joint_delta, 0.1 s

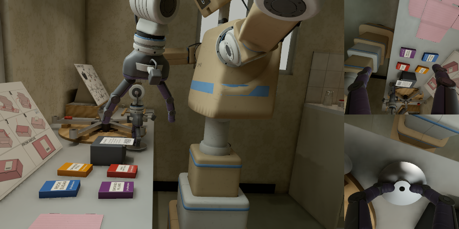R joints 87 1 -112 91 -68 -4 75, 334 -74 792, 0 0 -100, -27 96 0, 26, tips 0 -21 130, 0 22 130. L joints 157 80 -136 123 -84 28 -30, 290 393 1018, 9 -30 -95, 96 28 0, 126, tips 0 75 146, 0 -74 147. Torso joints 494. Base. Camera 260 897 1125, -8 -98 -19, -100 7 6

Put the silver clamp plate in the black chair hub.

R563540531551468547524485t500519489i500471481 L501500501501499500501500
